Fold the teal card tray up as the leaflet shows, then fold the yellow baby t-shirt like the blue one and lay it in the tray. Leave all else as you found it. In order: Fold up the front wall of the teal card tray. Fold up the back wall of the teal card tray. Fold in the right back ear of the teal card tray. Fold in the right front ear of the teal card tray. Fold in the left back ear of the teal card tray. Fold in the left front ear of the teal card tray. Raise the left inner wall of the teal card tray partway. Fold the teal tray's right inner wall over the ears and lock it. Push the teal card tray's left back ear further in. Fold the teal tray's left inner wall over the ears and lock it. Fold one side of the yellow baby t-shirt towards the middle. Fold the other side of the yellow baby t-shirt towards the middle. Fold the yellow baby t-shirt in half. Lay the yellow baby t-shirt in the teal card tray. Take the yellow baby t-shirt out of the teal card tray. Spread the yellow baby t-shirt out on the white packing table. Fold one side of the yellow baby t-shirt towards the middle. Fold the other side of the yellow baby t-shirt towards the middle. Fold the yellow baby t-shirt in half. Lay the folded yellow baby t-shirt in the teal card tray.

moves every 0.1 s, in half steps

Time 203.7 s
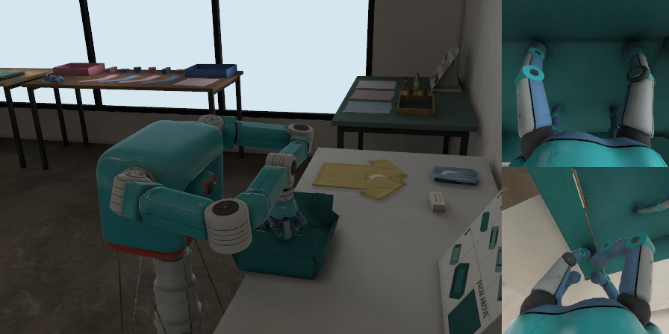C521 R514671559502600506599497514006t500501623i519500591m500520591r481500591e481627491 L514694605500600500455500589126t500573623i573500623m500427623r427500623e537639674

R502506501
Lr507500502
Rt500501500
hold
R501500498 Lm500505503
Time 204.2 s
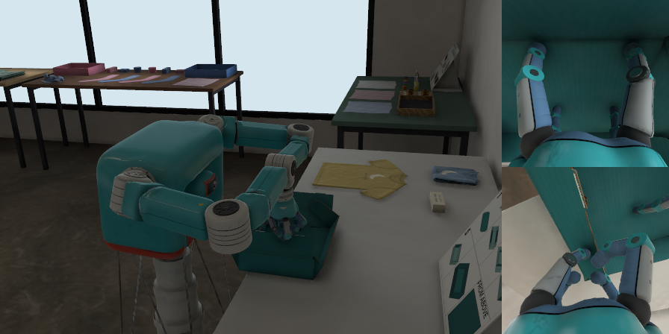C521 R514672559502600506599497514005t500501623i519500591m500520591r481500591e481627491 L514694605500600500455500589126t500573623i573500623m500427623r427500623e537639674

R500498494 Li494500503
R499498488 Lr507500503
R496500484 Lm500506502
R496504484t500499501
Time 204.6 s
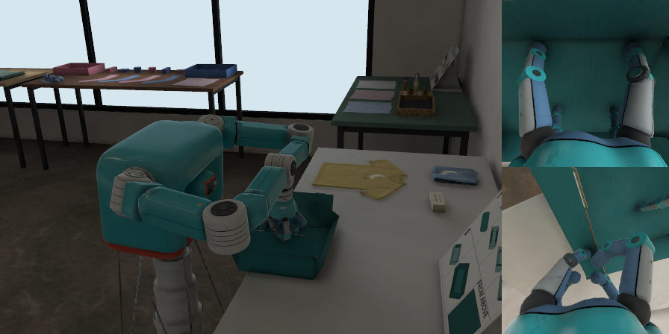C521 R514671557502600507599497514004t500502622i519500591m500520591r481500591e480627490 L514694605500600499455501589126t500573623i573500624m500427624r427500623e537639674

R496506484 Li494500502
R498508490t500497502
R500512498500500500500
R503516503
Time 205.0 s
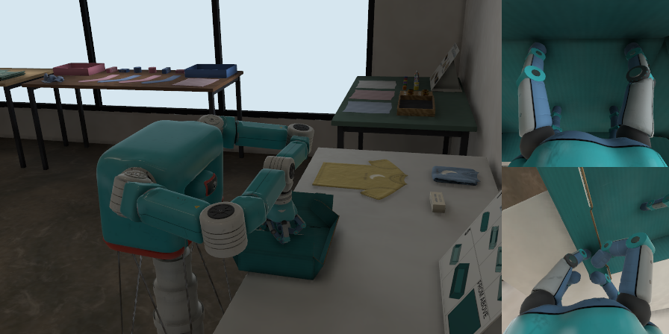C521 R513672555503600506599497514004t500502623i519500591m500520591r481500591e478628488 L514694605500600499455501589126t500573623i573500623m500427623r427500623e537639674

R504518507
R504520507t500497501
R501522506
R503518503t500496502 Lr507500503
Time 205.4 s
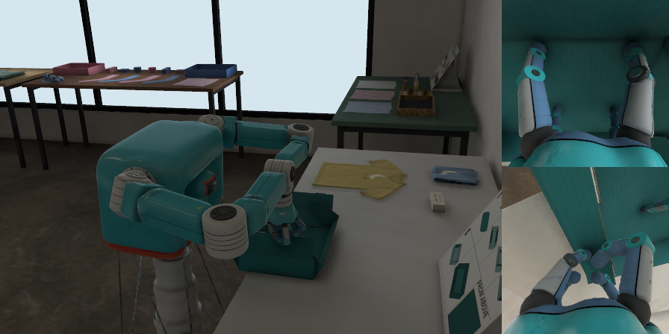C521 R514675557503600507599496514003t500503622i519500591m500520591r481500591e479629489 L514694605500600499455501589126t500573623i573500623m500427623r427500623e537639674

Rt500494503 Li493500502
hold
Rt500493504
R500508498
R499502496t500493504
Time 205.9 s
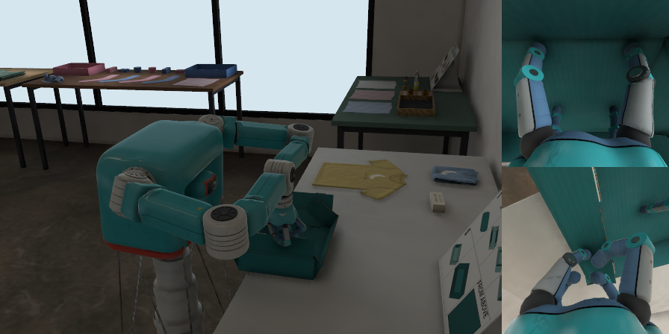C521 R514676557503600507599496514004t500502622i519500591m500520591r481500591e479630490 L514694605501600500455501589126t500573623i573500623m500427623r427500623e537639674

R500492492t500492504 Lr508500502
R498482484t500492504
R491474473t500493504
R489476464
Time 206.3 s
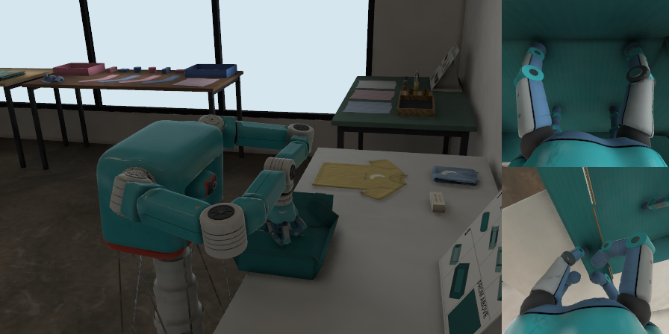C521 R513672554503600506599497514010t500496625i519500591m500520591r481500591e478628487 L514694605500600499455501589126t500573623i573500623m500427623r427500623e537639674

R488482460 Lm500507502
R487490456502498500500
R484496454504494499500t500501500
R484502454506490499500t500502499 Lm500507503
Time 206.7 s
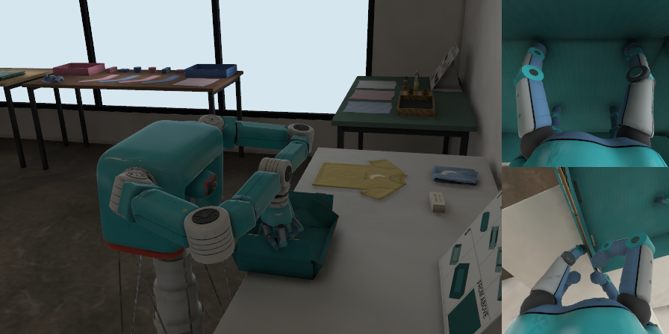C521 R510670545503600508599496516012t500494626i519500591m500520591r481500591e470626480 L514694605500600500455501589126t500573623i573500623m500427623r427500623e537639674

R485504456507488496500t500504498 Li493500503
R482500455507486496500t500505498
R481496457509484496500t500504498
R482488459511482493500
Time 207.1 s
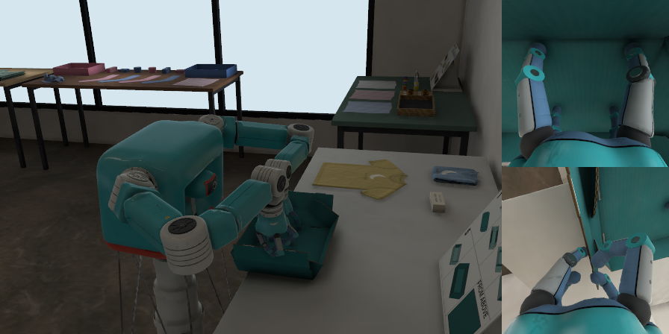C521 R506670535505599514596491526007t500499624i519500591m500520591r481500591e459627472 L514694605500600499455501589126t500573623i573500623m500427623r427500623e537639674

R480480462513480493500t500501499
R483472467515480492500
R488464476514482490500 Lr508500504
R494464485511484493500
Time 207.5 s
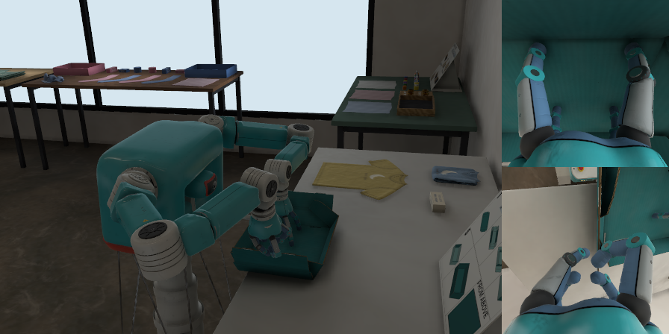C521 R503665529508597524591483537006t500500623i519500591m500520591r481500591e447625466 L514694605500600499455501589126t500573623i573500623m500427623r427500623e537639674

R498472490507488496500e480484493 L500522502
R501484496 Lm500507503
hold
R502496500500500500500
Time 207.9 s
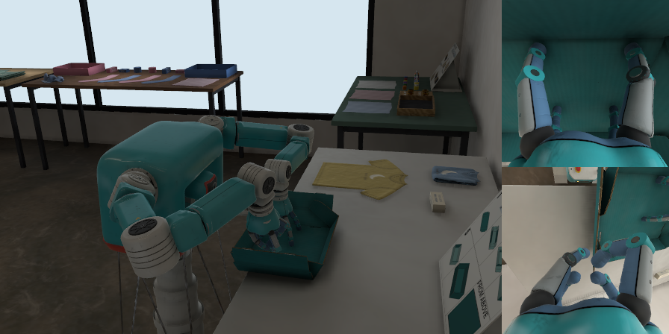C521 R502660528510595529588478542006t500500623i519500591m500520591r481500591e444623465 L514694605500600499455501589126t500573623i573500623m500427623r427500624e537639673

Lr508500502
hold
hold
R502500500
R504502499
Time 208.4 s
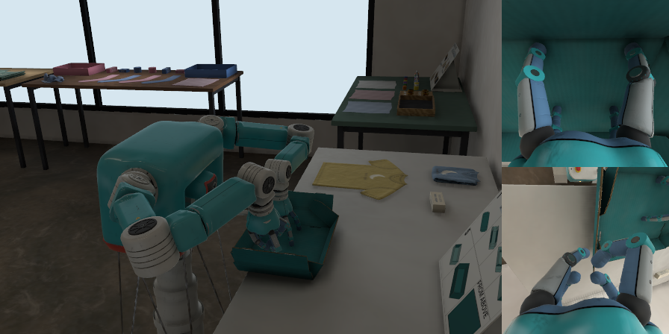C521 R502660528510595529588478542006t500500623i519500591m500520591r481500591e444623465 L514694605500600499455501589126t500573623i573500623m500427623r427500623e537639674

Lt500494502
R504500499 Lm500507502
hold
hold
Rt500499500i500500501m500500501r500500501
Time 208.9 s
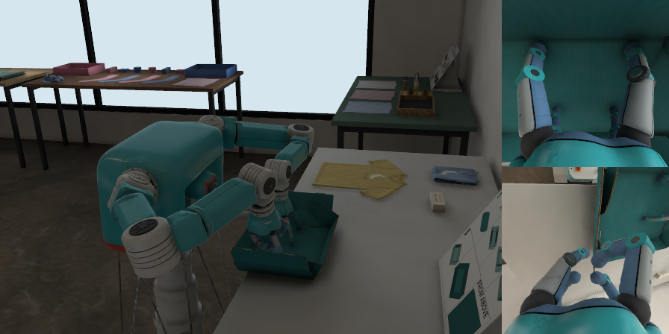C521 R502660528510595529588478542006t500500623i519500591m500520591r481500591e444623465 L514694605500600499455501589126t500573623i573500623m500427623r427500623e537639674

Rt500488504i504500511m500503511r496500511
Rt500463508i519500528m500519528r481500528
Rt500443503i541500531m500541531r459500531
Rt500442495i548500519m500548519r452500519
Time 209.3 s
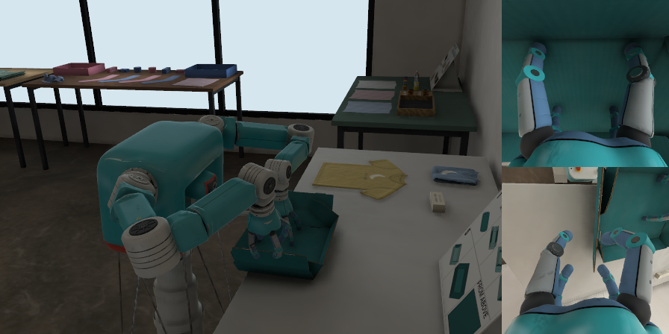C521 R502660528510595529588478542078t500455630i547500623m500547622r454500623e444623465 L514694605500600499455501589126t500573623i573500623m500427623r427500623e537639674

Rt500462492
Ri517500499m500517499r482500499 Lr508500503
Ri506500499m500506499r494500499
hold
Rt500505500i495500500m500494500r505500500 Lm500508503
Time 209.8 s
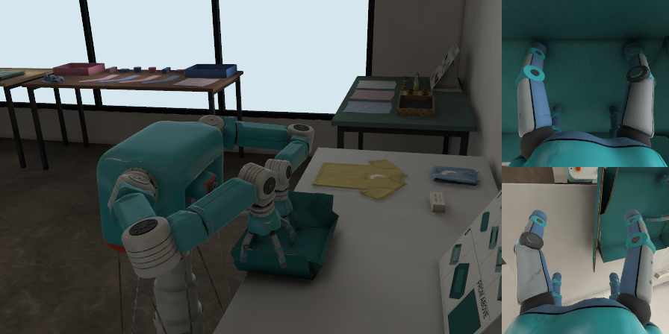C521 R502660528510595529588478542126t500428623i573500623m500573623r427500623e444623465 L514694605500600499455501589126t500573623i573500623m500427623r427500623e537639674

R502500501t500514500i488500500m500488500r512500500
R503502503i489500500m500488500r511500500
R503502503t500509499i490500499m500489499r510500499
R501502504t500505500i489500500m500489500r510500500
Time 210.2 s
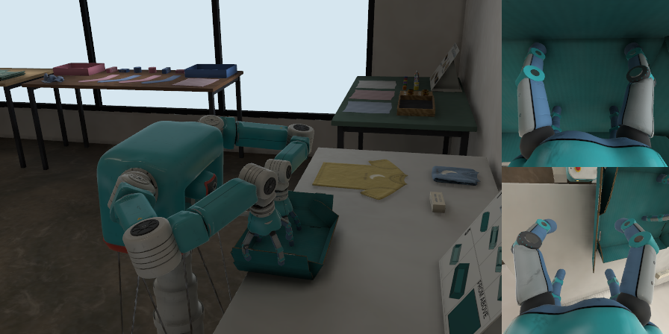C521 R503661528510595529588478542101t500442623i558500623m500557623r442500623e445624465 L514694605500600499455501589126t500573623i573500623m500427623r427500623e537639674

R501504506t500504500i489500500m500488500r511500500
R503504505500502500500t500504500i488500500m500488500r512500500
R503502505t500506500i489500500m500488500r511500500
R503502503t500507500i488500500m500488500r511500500
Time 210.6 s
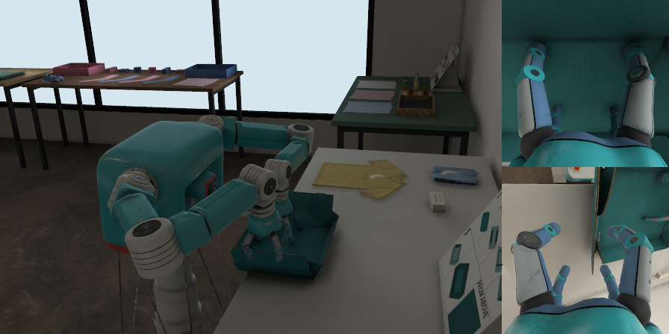C521 R503662529510595529588478541081t500449623i545500623m500543623r455500623e446624465 L514694605500600499455501589126t500573623i573500623m500427623r427500623e537639674

R503504503t500508500i488500500m500488500r512500500 Lt500493503r508500504
R503504503t500509500i488500500m500488500r512500500 Lm500508504
R501502506500502502500t500509500i488500500m500488500r512500500 Li493500502
R501502506t500512500i487500500m500488500r513500500 Lr508500503
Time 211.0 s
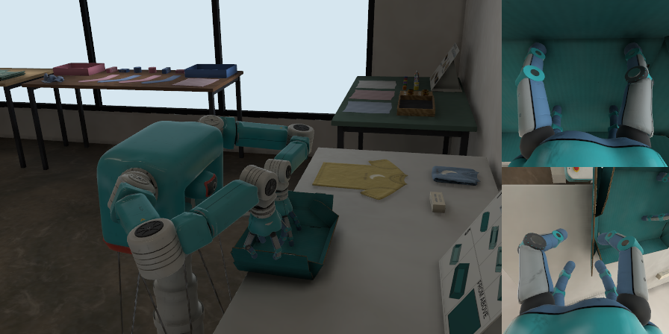C521 R503663530510595529589479541056t500460623i531500624m500529623r469500624e447625466 L514694605501600499455501589126t500573624i573500623m500427624r427500624e537639673

R503504505t500512500i487500500m500488500r513500500
R503504503t500512500i494500500m500494500r506500500 Lt500494502i493500502
R503502503t500513500i494500500m500495500r506500500 Lm500507502
R503502505t500508500i497500499m500498499r503500499 Lr507500502
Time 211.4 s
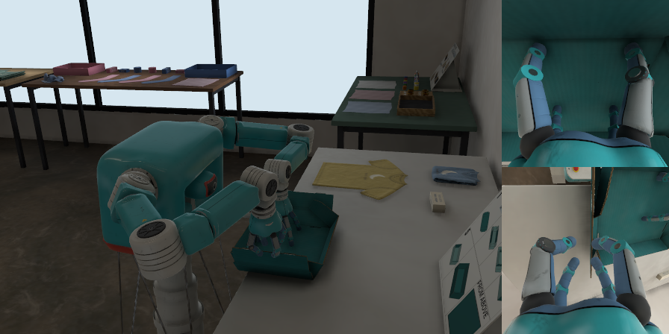C521 R503663531510595529589479541035t500473623i522500624m500521623r477500624e447625466 L514694605501600499455501589126t500573623i572500623m500428624r428500624e537639673

R503504505t500509496i482500493m500483493r518500493
R503504503500502500500t500504500i499500500m500499500r502500500 Li493500503
R503502503t500509497i489500495m500489495r511500495 Lt500494502r507500502
R503502505t500516492i481500488m500481488r519500488 Lm500507502
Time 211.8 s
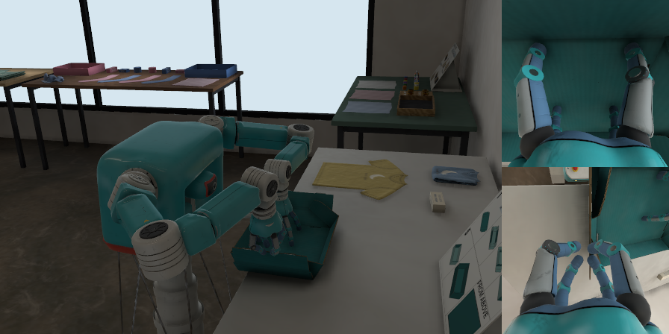C521 R504664532510595529589479540018t500482622i514500621m500513621r486500621e448626466 L514694605501600499455501589126t500573623i572500623m500427623r427500623e537639673

R503502505t500501500i501500500m500501500r499500500
R503504505t500493504i512500505m500512505r488500505 Lt500495502
R501504506
R501502506500502502500
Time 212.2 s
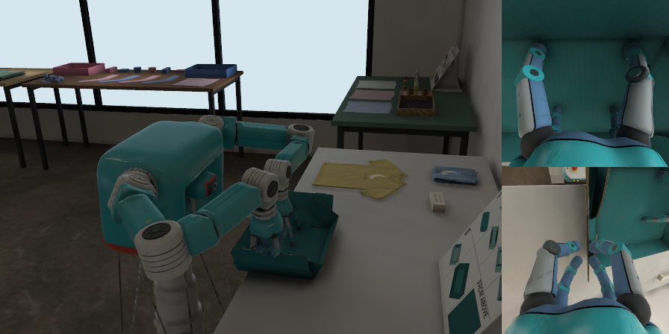C521 R504665534510595529589479540022t500481623i517500622m500517622r483500622e449626467 L514694605500600499455501589126t500573623i572500623m500427623r427500623e537639674

R503502503 Li494500503
R503502503m500501501r499500501
R503504503
R503504505
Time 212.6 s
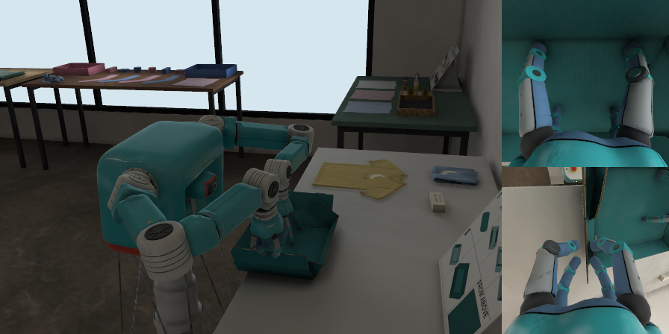C521 R504666535509595529590479539025t500481623i519500623m500519623r481500623e450627467 L514694605500600499455501589126t500573623i573500624m500427623r427500623e537639674

R503502505
R503502505502502500500
R503504503
R501504504 Li494500502
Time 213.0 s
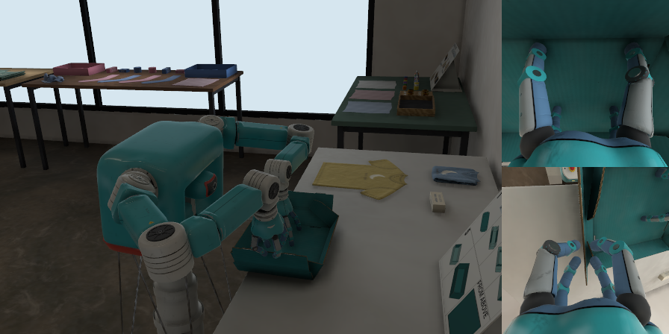C521 R505667535510595530590479538025t500481623i519500623m500519623r481500623e451628467 L514694605500600499455501589126t500573623i573500624m500427623r427500623e537639674

R501502506 Lm500507503
R503502505
R503502503 Lt500496501i494500502
hold
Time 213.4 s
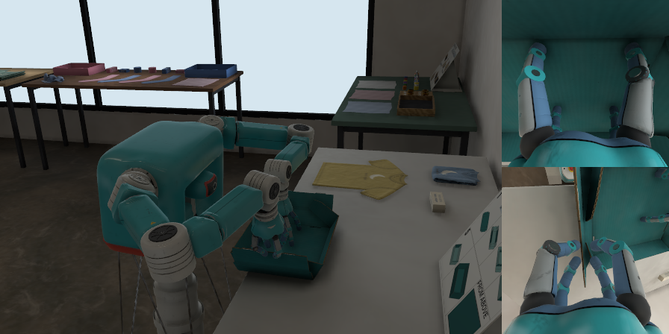C521 R505668537510595530590479538025t500481623i519500623m500519623r481500623e452628468 L514694605500600499455501589126t500573623i573500623m500427623r427500623e537639674

hold
R502500500 Li494500502
R502504501
R500510502
R501512506
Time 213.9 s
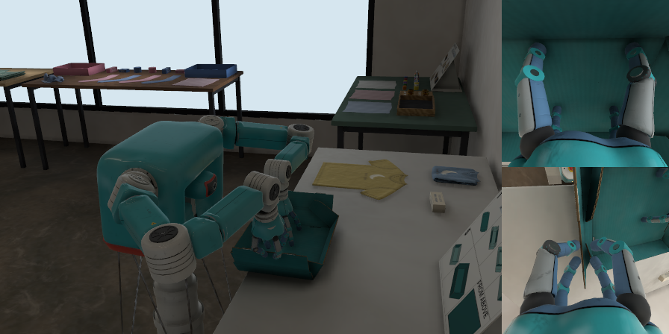C521 R505669537510595530590479538025t500481623i519500623m500519623r481500623e452629468 L514694605500600499455501589126t500573623i573500623m500427623r427500623e537639674

R505508511502502500500 Lt500495502
R508500516
R509492520504500499500
R510488522504500499500 Li493500502
